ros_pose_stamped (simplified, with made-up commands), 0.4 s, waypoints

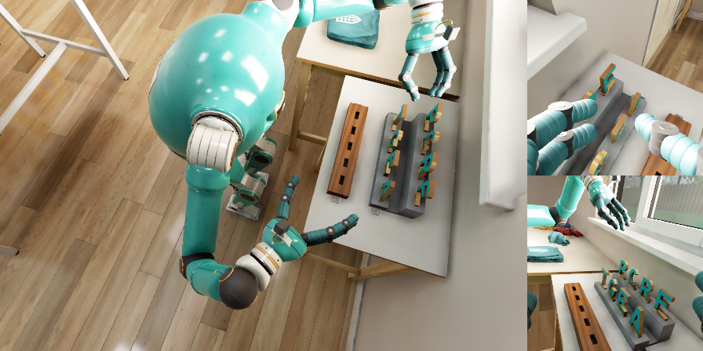R 341 -300 1079, 44 89 -7, 88 -42 22, 126, tips 0 -75 146, 12 74 147, -12 74 147. L 509 26 1105, 39 -65 -65, -87 -50 -3, 31, tips 0 25 145, 12 -23 146, -12 -23 146. Base. Camera 284 -503 1647, -12 36 -92, 95 31 0
right_pose: {position: {x: 0.3414, y: -0.3003, z: 1.0790}, orientation: {x: -0.574, y: -0.453, z: -0.616, w: 0.292}}
right_gripper: {position: 0.1261}
right_thumb: {thumb_x: 0.0000, thumb_y: -0.0749, thumb_z: 0.1456}
right_index: {index_x: 0.0115, index_y: 0.0736, index_z: 0.1467}
right_middle: {middle_x: -0.0115, middle_y: 0.0736, middle_z: 0.1467}
left_pose: {position: {x: 0.5093, y: 0.0257, z: 1.1054}, orientation: {x: 0.784, y: -0.461, z: 0.367, w: 0.196}}
left_gripper: {position: 0.0310}
left_thumb: {thumb_x: 0.0000, thumb_y: 0.0254, thumb_z: 0.1452}
left_index: {index_x: 0.0115, index_y: -0.0226, index_z: 0.1461}
left_middle: {middle_x: -0.0115, middle_y: -0.0226, middle_z: 0.1461}
base: {forward: 0.0000, left: 0.0000, turn_left: 0.000}

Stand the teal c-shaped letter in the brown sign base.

right_pose: {position: {x: 0.3413, y: -0.3004, z: 1.0794}, orientation: {x: -0.574, y: -0.453, z: -0.616, w: 0.292}}
left_pose: {position: {x: 0.5867, y: 0.0278, z: 1.0181}, orientation: {x: 0.731, y: -0.631, z: 0.249, w: 0.079}}
left_gripper: {position: 0.0327}
left_thumb: {thumb_x: 0.0000, thumb_y: 0.0249, thumb_z: 0.1454}
left_index: {index_x: 0.0115, index_y: -0.0247, index_z: 0.1470}
left_middle: {middle_x: -0.0115, middle_y: -0.0247, middle_z: 0.1470}
base: {forward: 0.0002, left: 0.0000, turn_left: 0.000}
